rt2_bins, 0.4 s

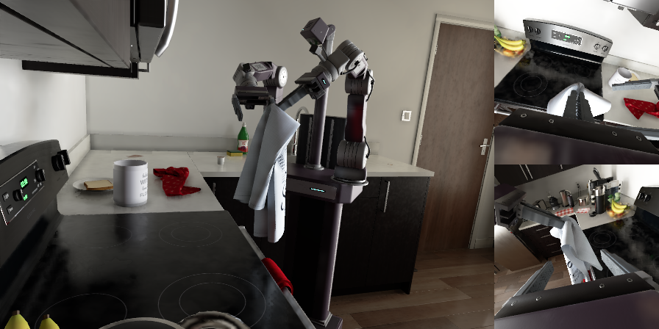R 454 -43 1276, 61 59 -53, 69 -73 -3, 109. L 522 60 1313, 55 -54 -64, -70 -71 0, 5. Camera 1478 472 1354, -86 -46 -20, -48 87 7

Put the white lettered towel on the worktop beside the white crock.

0 130 135 130 127 125 131 2 128 128 128 128 128 128 245
